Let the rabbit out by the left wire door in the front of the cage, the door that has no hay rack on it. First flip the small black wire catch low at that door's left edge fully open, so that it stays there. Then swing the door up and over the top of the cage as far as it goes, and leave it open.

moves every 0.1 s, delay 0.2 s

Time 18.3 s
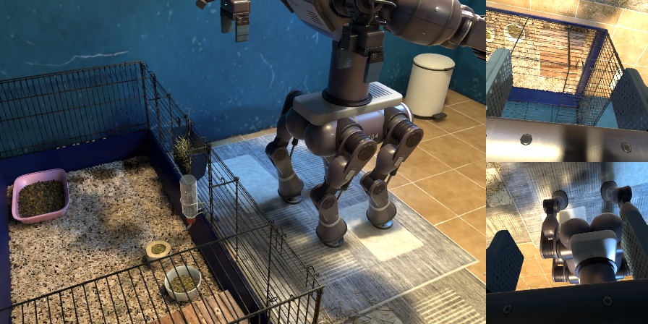C533 R492605587500600500456500590094e437569653 L569603507500600500544500410094e652583510

hold
R500505500e499513498 L500504500
R499514500501500499500e496535493 L499512500501500499500e498508501
R499524500501500498500e493553488 L499521499501500498500e498514502
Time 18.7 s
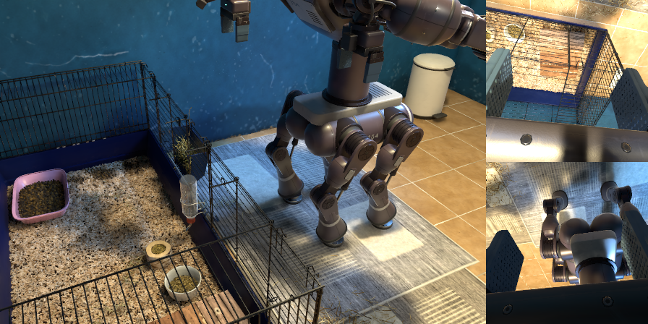C533 R492605587500600500456500590094e437569653 L569603507500600500544500410094e652583510

R499526499e492556485 L498524499e499518505
R500519500e494549484 L500520500e502517507
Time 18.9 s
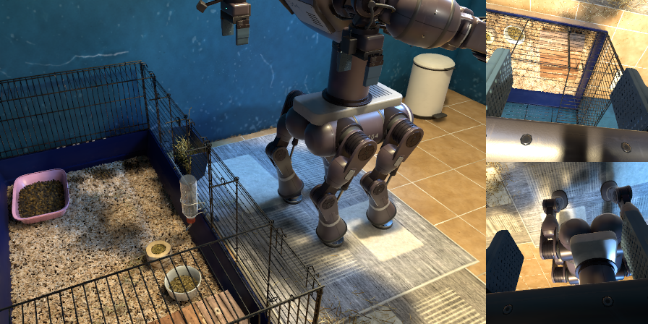C533 R492609587501600501456500590094e437575652 L569607507501600501544500410094e652584510

R502509500499500502500e497535486 L502512501499500502500e507496511
R501502500499500502500e500519491 L494501499498501507500e513455516
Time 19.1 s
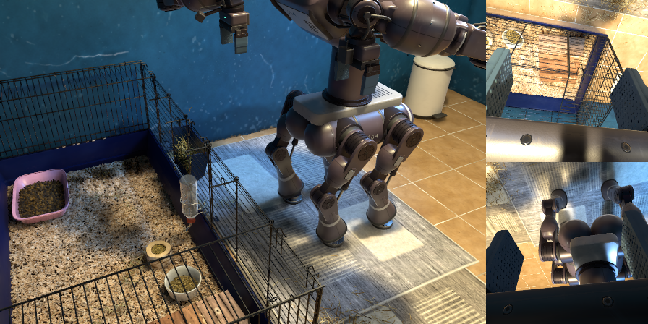C533 R492615587502600501456500590094e435587649 L569612507502600501544500410094e652588511

Re501506496 L500499500499500502500e511439515
L505501502e503460509
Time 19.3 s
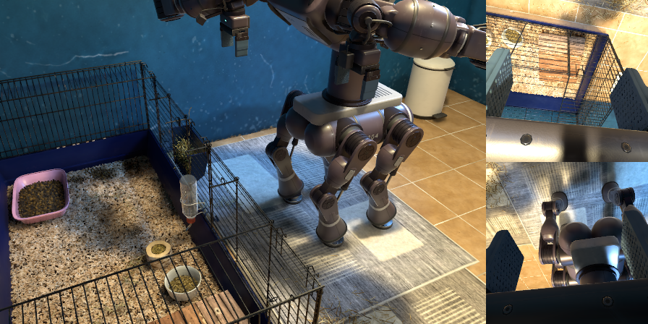C533 R492616587501600500456500590094e434596646 L569614507500600500544500410094e653589513

L504504500501500497500
hold
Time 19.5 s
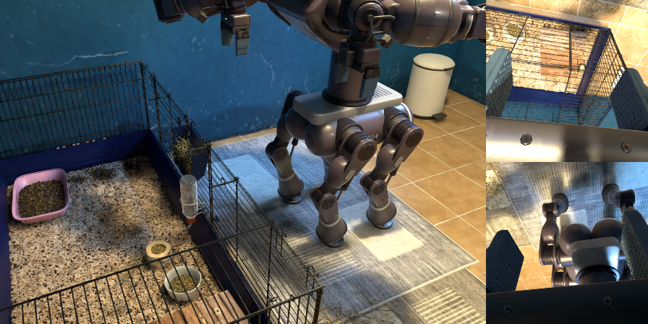C533 R492615587500600500456500590094e435597645 L569613507499600499544500410094e656576516

R499500502 L500501499500500500500
R497500507e496492508 L500507494
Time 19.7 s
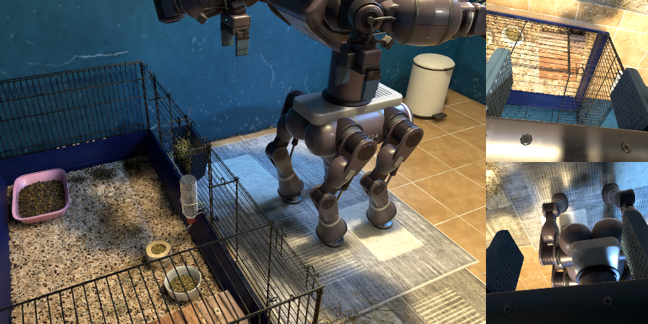C533 R492616587500600500456500590094e435597645 L569614507500600500543500410094e656573517

R494500512e492482517 L501515487499500501500
R491500519e489473527 L501524480497500502500
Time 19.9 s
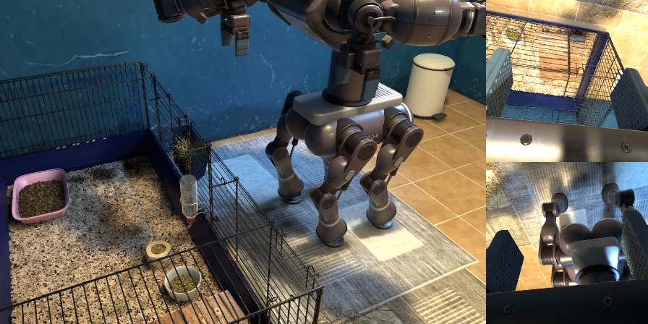C533 R492616587500600500456500590094e435597645 L569614507499600500543500410094e656573517

R488500525e488468535 L502530474496500502500
R485500531e489472542 L502537468496501502500
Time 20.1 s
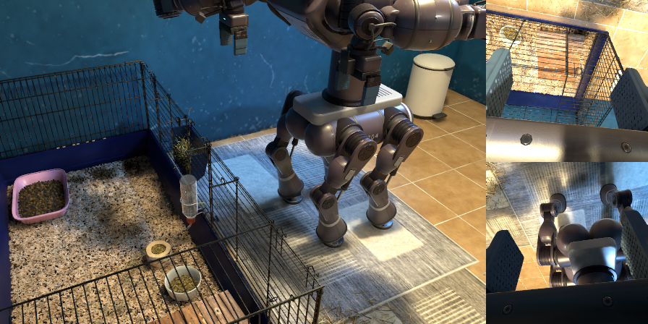C533 R490616590500600500456500590094e433594649 L569618503499600499543500410094e656573517

R483500534e491484546 L501542464495501503500
R483500536e494494547 L501545464494501504500
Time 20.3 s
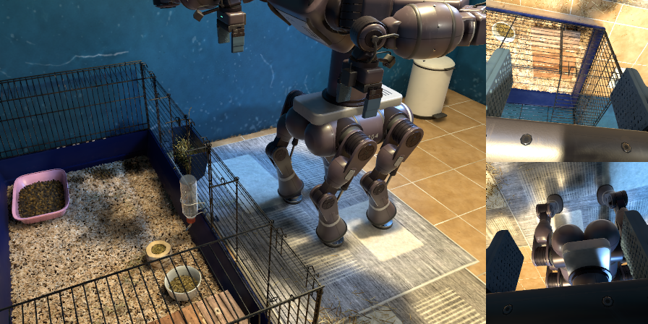C533 R488616596500600500456500590094e430587656 L570625498497600496543498410094e656575517

R483500536 L500547466494500503500
R484501532 L496550469494500503500
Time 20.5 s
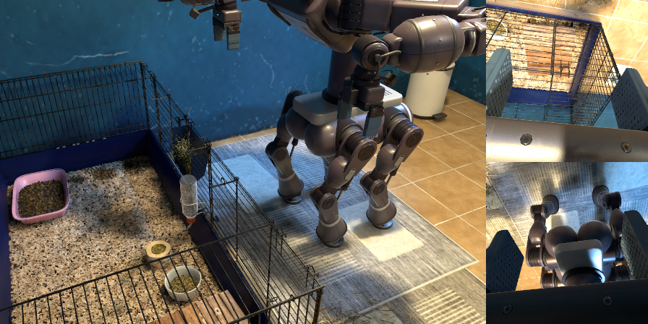C533 R484616603500600500456500590094e428583665 L570634490495600493543495410094e656577516

R486500527 L494551472494501504500
R491500520 L492553477494501504500
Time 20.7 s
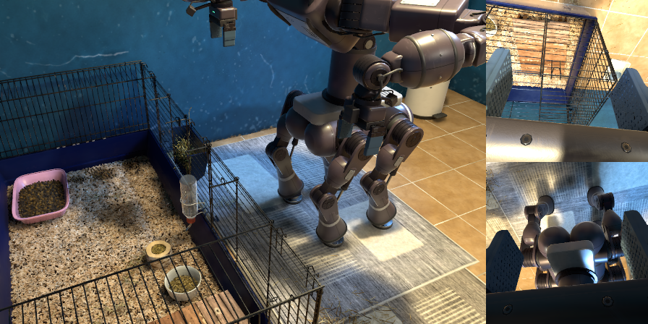C533 R481616611500600500456500590094e428583675 L570644483493599489543493410094e655580515

R493500515 L489554482494501504500e485517484
R496501507 L486555486494501504500
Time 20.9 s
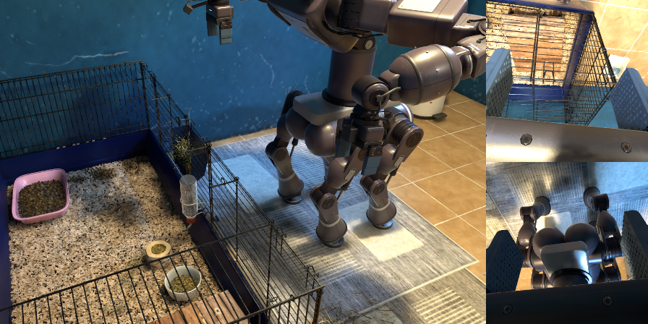C533 R478616616500600500456500590094e428583683 L569655478490598485542490410094e653583512

L484555490494500504500
R500500500 L483555493494500504500
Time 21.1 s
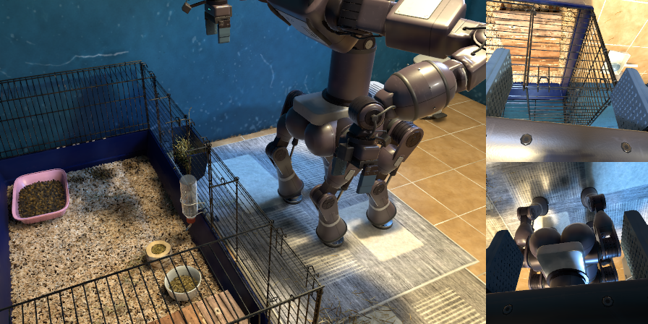C533 R477616618500600500456500590094e428582688 L566666474488597481542488410094e650587509

L481555495494501504500
L481554497493501504500
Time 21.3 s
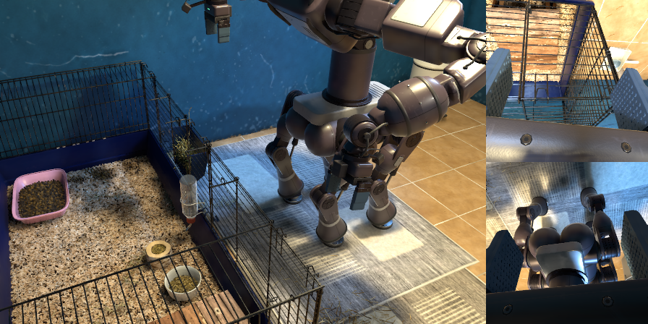C533 R477616619500600500456500590094e428582689 L563677472485596477542485411094e646592506

L481555498494501505500
L480555500494501505500
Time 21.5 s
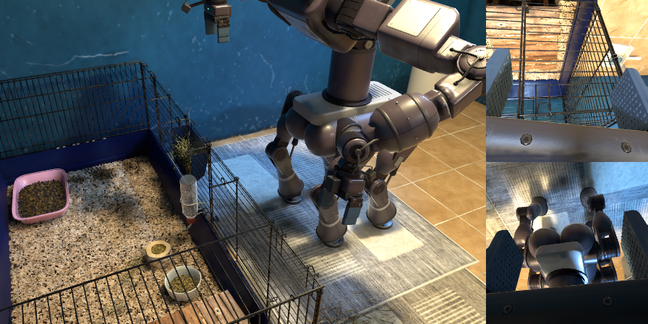C533 R477616619500600500456500590094e428582689 L559689471483595473542482411094e642600503

L480554501494500504500
L479554501494500504500
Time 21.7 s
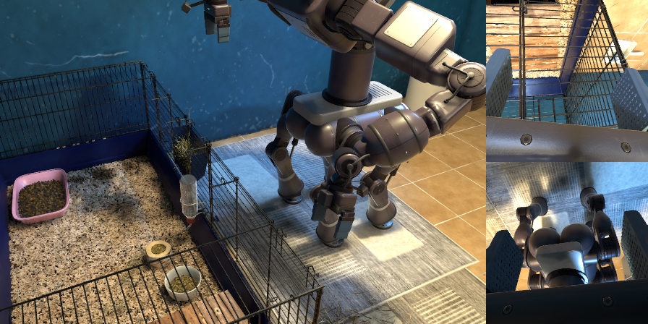C533 R477616619500600500456500590094e428582689 L556700471479593469542479412094e638610503

L479554501494501504500
L479554502494501504500
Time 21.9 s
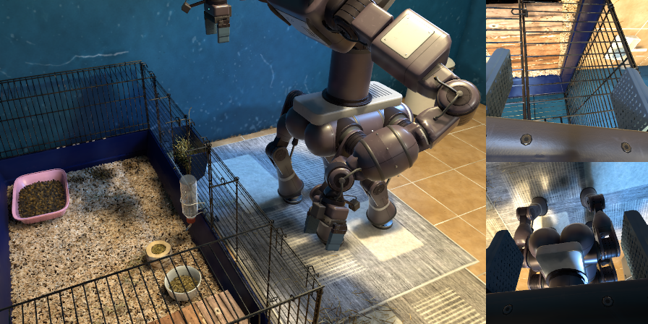C533 R477616619500600500456500590094e428582689 L551711471477591464542476413094e635622506

L480554502494501504500
L480554502494500504500
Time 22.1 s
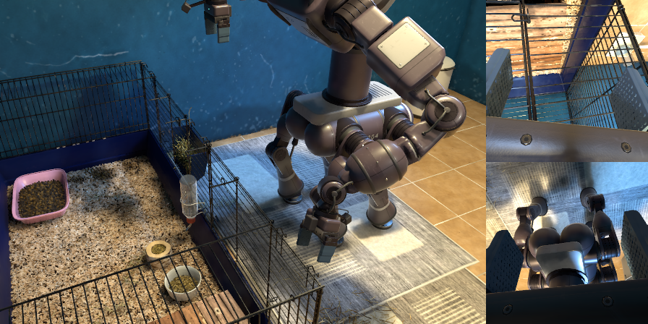C533 R477616619500600500456500590094e428582689 L547723471474588461542474413094e631633510

L480553502494500504500
L482547502494500503500
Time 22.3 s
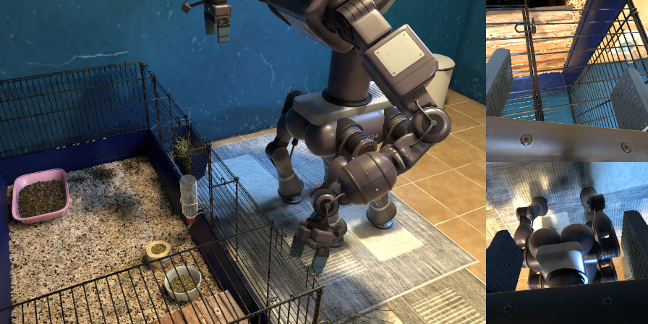C533 R477616619500600500456500590094e428582689 L543734471472586457542471414094e626644515

L485540501495500503500
L489530501497500502500
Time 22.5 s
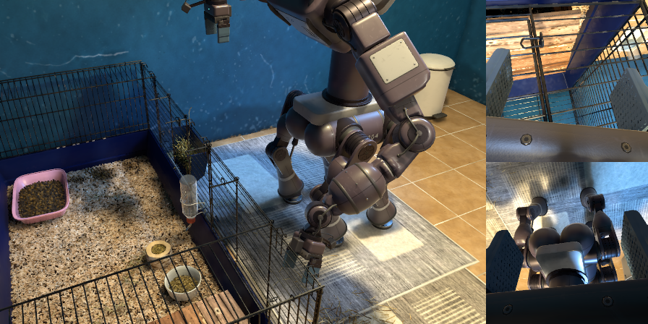C533 R477616619500600500456500590094e428582689 L538745472469583454543469415094e620654520

L493522501498500501500
L497511501
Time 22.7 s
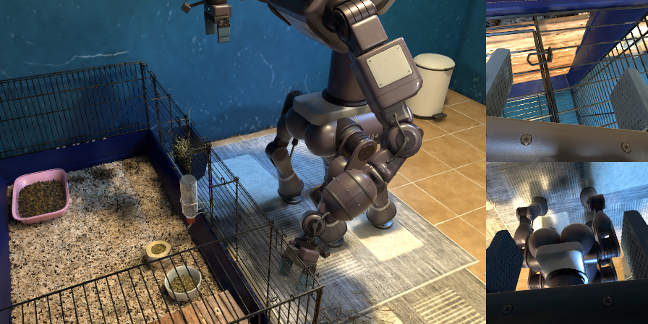C533 R477616619500600500456500590094e428582689 L535752472468581451543467416094e613661525

hold
hold
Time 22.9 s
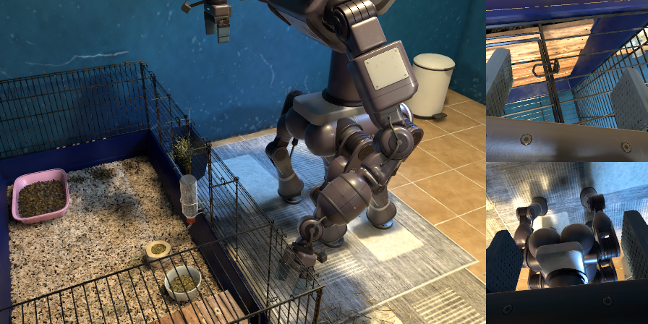C533 R477616619500600500456500590094e428582689 L534756472467580450543466416094e609664528

hold
L500500499
hold
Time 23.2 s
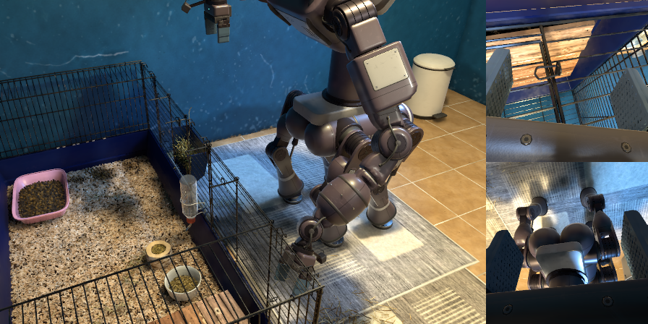C533 R477616619500600500456500590094e428582689 L534757472467580450543466417094e609665529

L500500498
L500500496
L499500495
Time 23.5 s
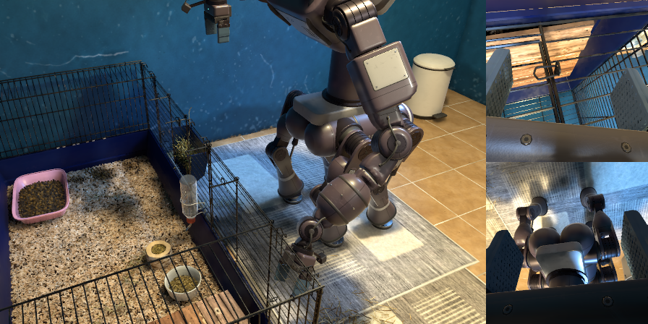C533 R477616619500600500456500590094e428582689 L534757472467580450543466417094e608665528

L498501494499500501500
L498501494
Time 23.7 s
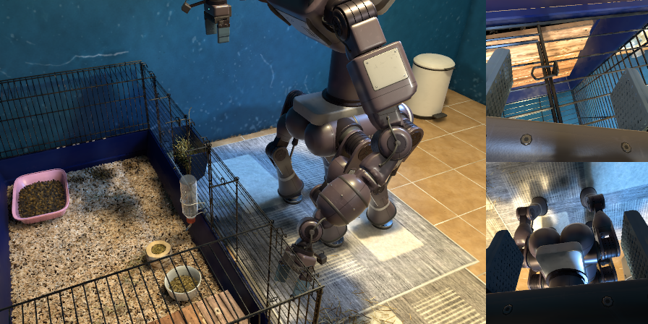C533 R477616619500600500456500590094e428582689 L534756471467580450544466417094e608665528

L498501494
L498500494
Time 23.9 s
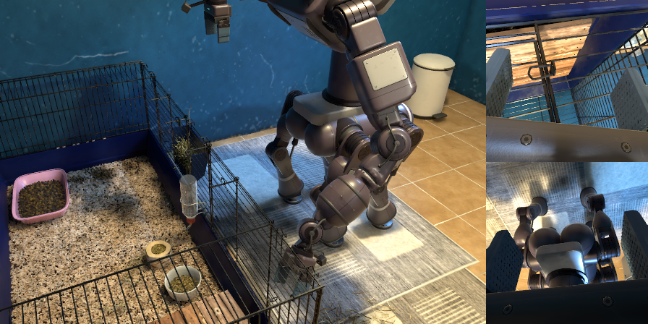C533 R477616619500600500456500590094e428582689 L534757470467580450544466417094e607665528

L499500495
L499500495
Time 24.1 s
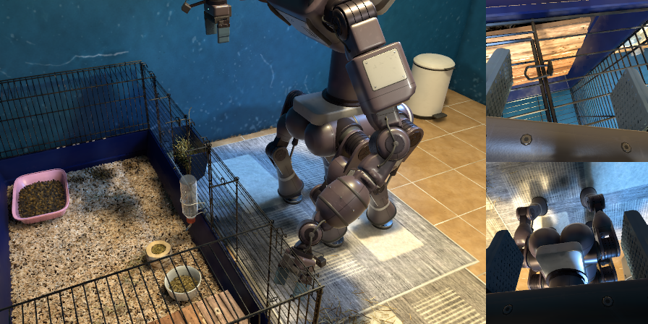C533 R477616619500600500456500590094e428582689 L533757469467580450544466417094e606665527

L499500494
L499501494
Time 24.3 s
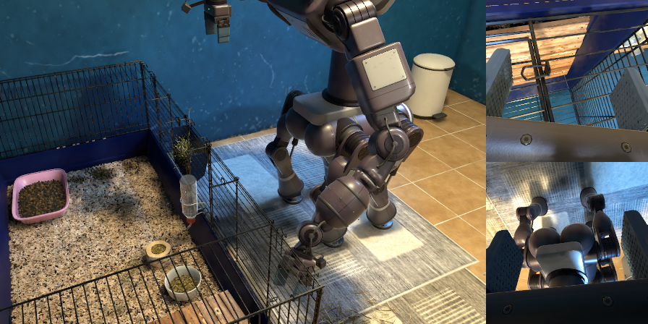C533 R477616619500600500456500590094e428582689 L533757468467580450544466417094e606665527

L499501494
L498500495
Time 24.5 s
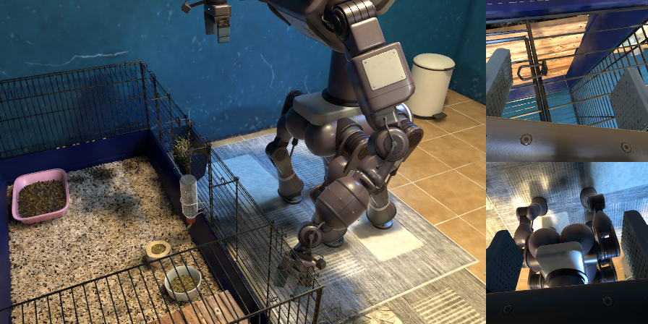C533 R477616619500600500456500590094e428582689 L533757466467580450544466417094e605664526

L497500494
L498500494500501500500
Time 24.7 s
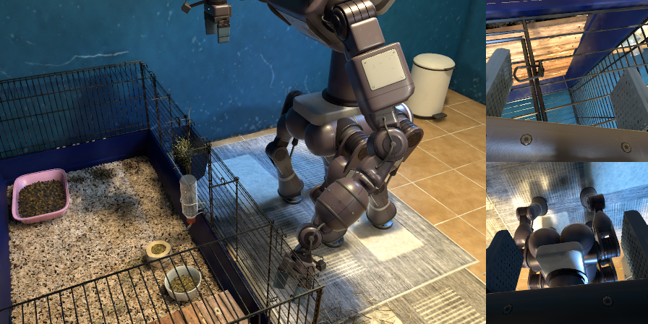C533 R477616619500600500456500590094e428582689 L533757465467580450544466417094e604664525

L498500494
L498500495
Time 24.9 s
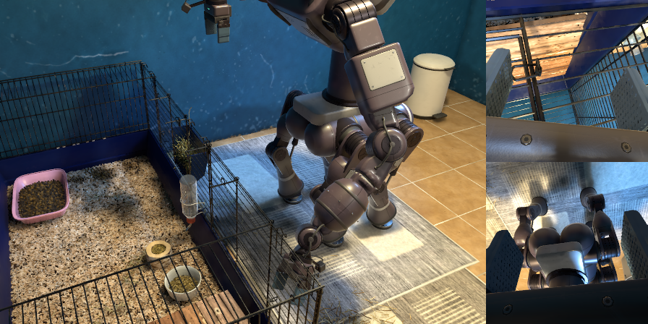C533 R477616619500600500456500590094e428582689 L532757464467580450544466417094e603664524

L497501495
L497501496
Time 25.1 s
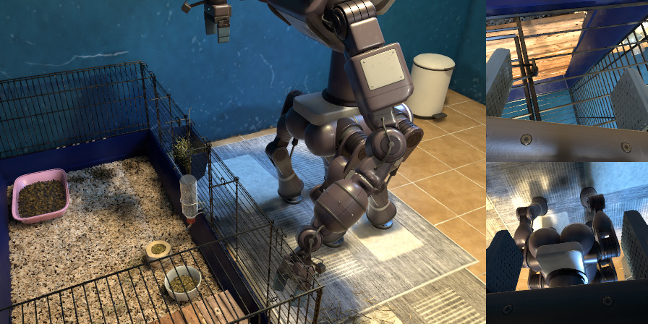C533 R477616619500600500456500590094e428582689 L532757463466580450543466417094e602664523

L496501496
L495500497
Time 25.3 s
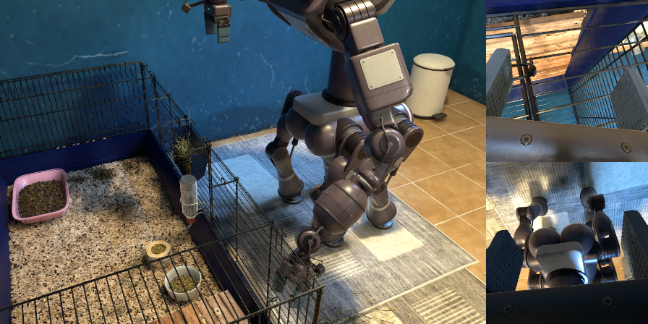C533 R477616619500600500456500590094e428582689 L531757462466580450543466417094e601664523

L495500497
L496502498
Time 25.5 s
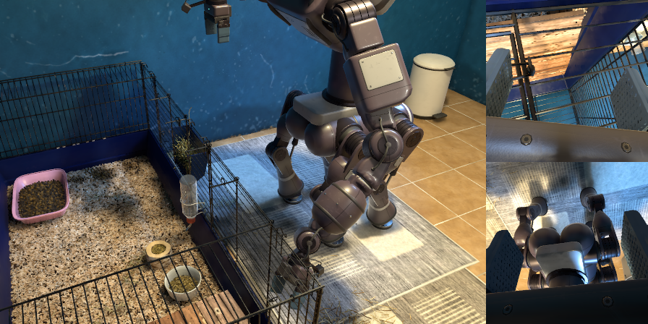C533 R477616619500600500456500590094e428582689 L530757461466580450543466417094e600664522

L498504499
L499506500
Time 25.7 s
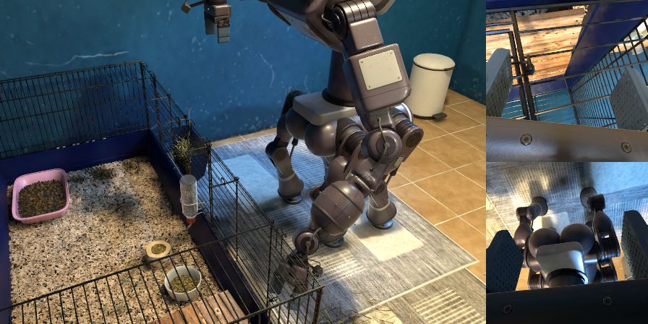C533 R477616619500600500456500590094e428582689 L529757460466580450543466417094e599664522

L499508500
L499508500
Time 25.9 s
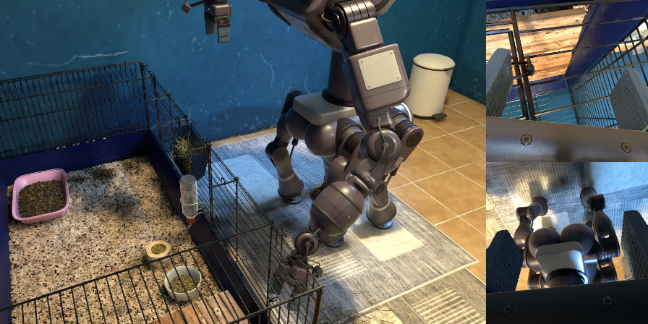C533 R477616619500600500456500590094e428582689 L529758460466580450543466416094e598664522

L499508500
L499508500
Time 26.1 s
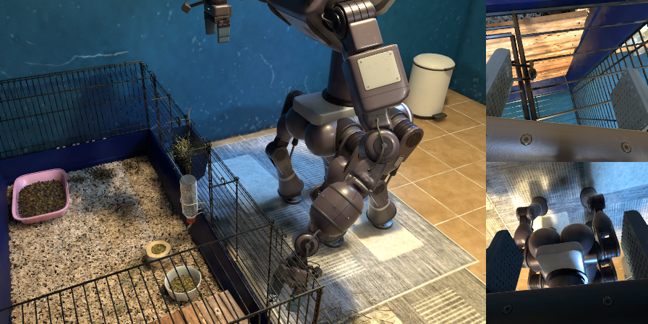C533 R477616619500600500456500590094e428582689 L529759461466580450543466416094e597664522

L499508499
L500509498
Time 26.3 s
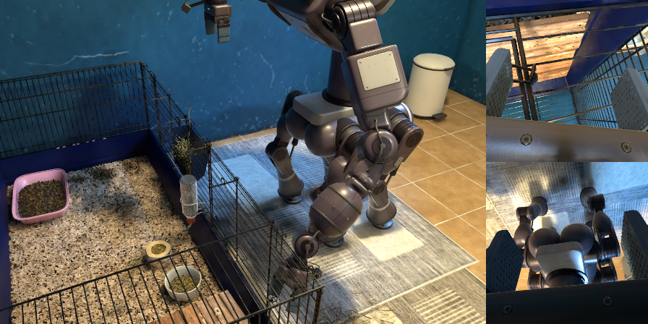C533 R477616619500600500456500590094e428582689 L529760461465580450543466416094e596665522

L500509497
L501508496
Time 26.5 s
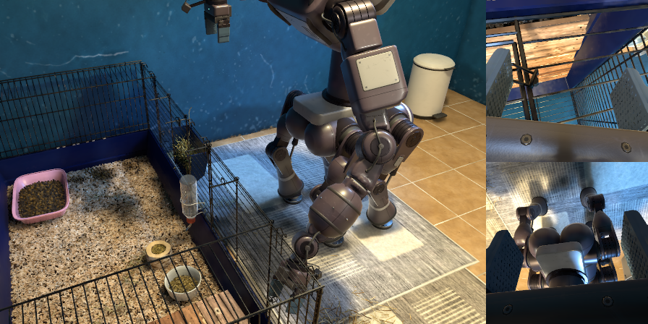C533 R477616619500600500456500590094e428582689 L529761461465580450543466416094e595665522

L501506495
L502505494
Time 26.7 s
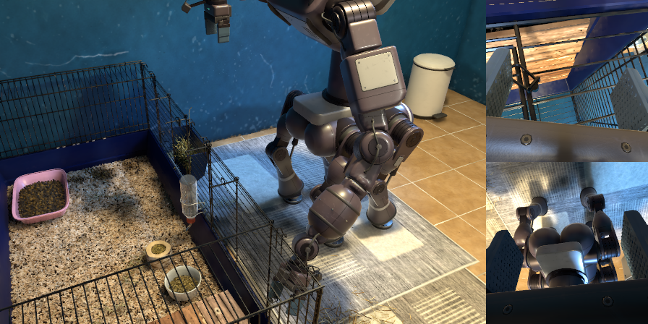C533 R477616619500600500456500590094e428582689 L529763460465580451543467416094e594665523

L503504492
L504503491
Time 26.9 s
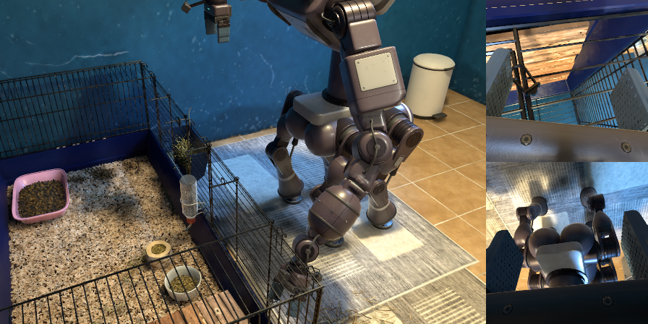C533 R477616619500600500456500590094e428582689 L529764460465580451543467416094e593665522

L504501490
L504499490
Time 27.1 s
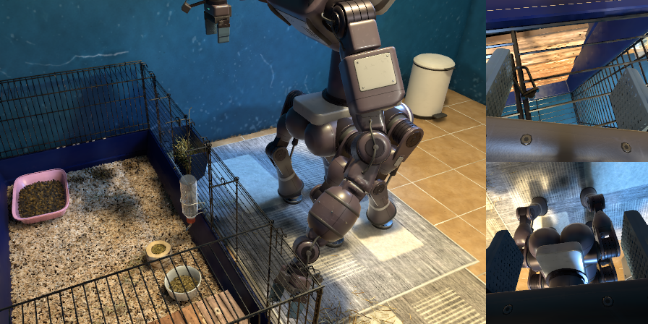C533 R477616619500600500456500590094e428582689 L530764459465580451542467416094e592665522

L504498490
L504497489
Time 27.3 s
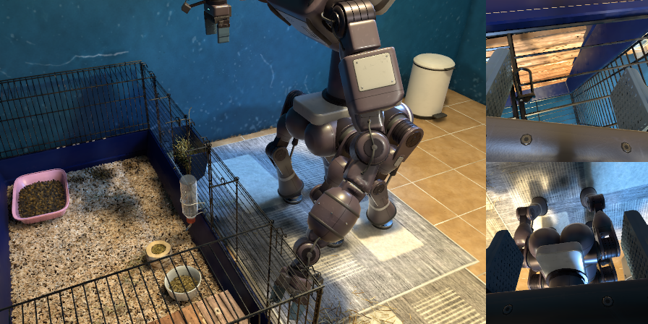C533 R477616619500600500456500590094e428582689 L530765458465580451542467416094e591665522

L505496488
L506496486
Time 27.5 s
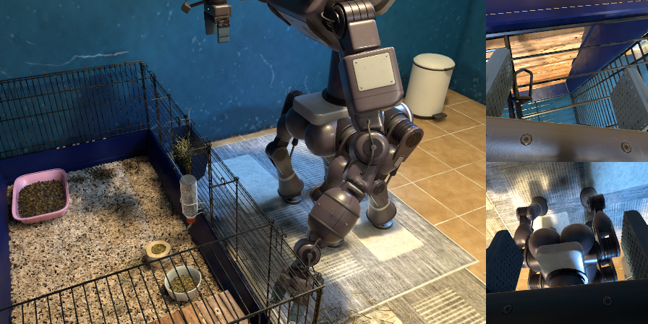C533 R477616619500600500456500590094e428582689 L530765457465580451542467416094e590665521

L507496484
L508495483
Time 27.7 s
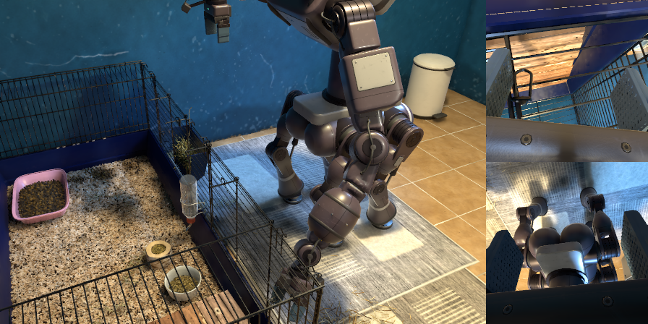C533 R477616619500600500456500590094e428582689 L530765457465580452541467415094e590664520

L500500500500500500500
hold
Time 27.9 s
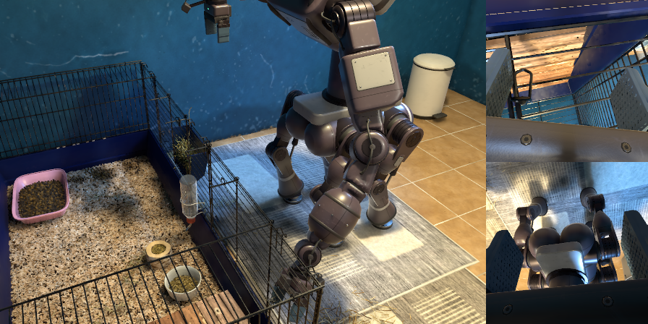C533 R477616619500600500456500590094e428582689 L530765457464581453541468414094e590664519

hold
hold
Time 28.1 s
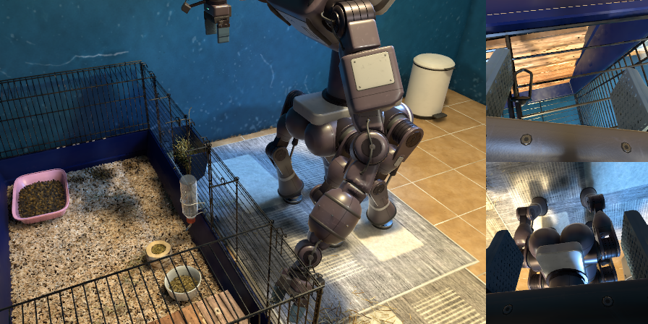C533 R477616619500600500456500590094e428582689 L530765457464581454539468414094e590663519

R500500500
hold
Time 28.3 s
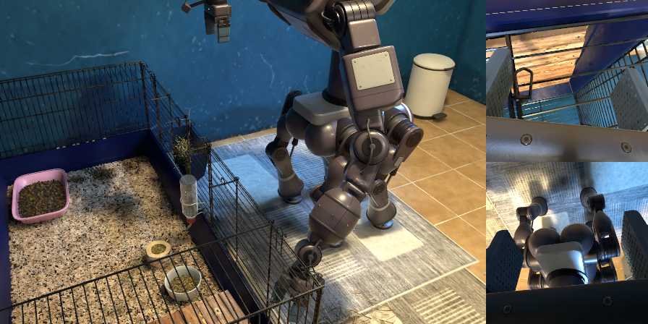C533 R477616619500600500456500590094e428582689 L530765457464581453540468414094e590663519

L502500502
L507498508498501499500
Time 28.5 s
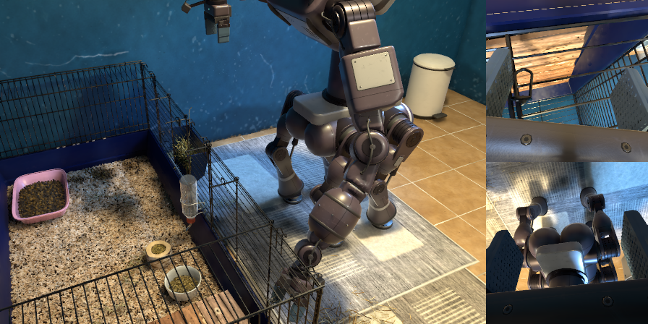C533 R477616619500600500456500590094e428582689 L530765457464581453540468414094e590664519

L513495515496503499500
L517493521494506498500
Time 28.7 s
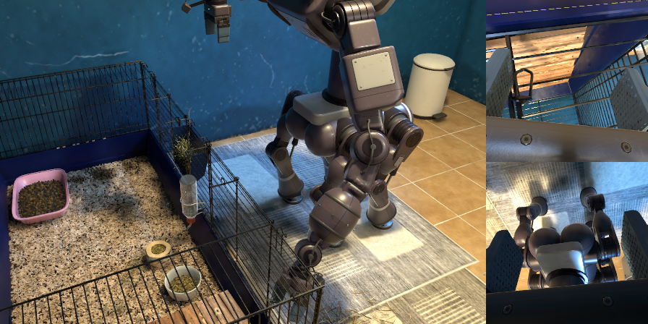C533 R477616619500600500456500590094e428582689 L531765458464581453540468414094e590664520

L517492524492510497500
L512494523491513496500
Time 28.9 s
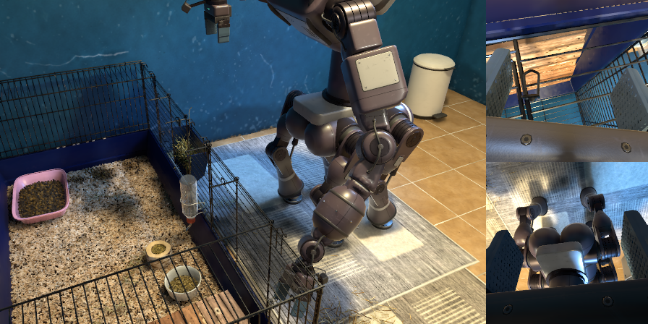C533 R477616619500600500456500590094e428582688 L534764461464579451538464415094e595665522

L506496519491515496460
L500498515491517496460
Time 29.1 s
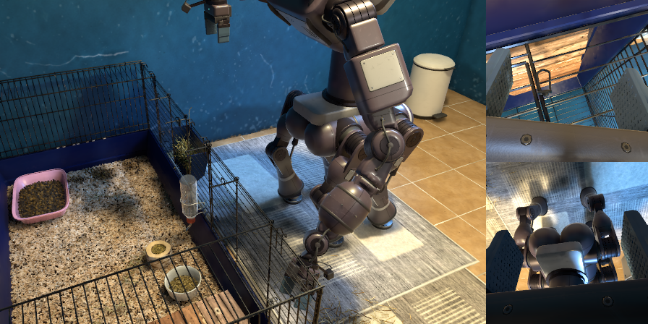C533 R477616619500600500456500590094e428582689 L537762467462577449530458414094e603666527

L498499514491517496460
L496500513491517496500
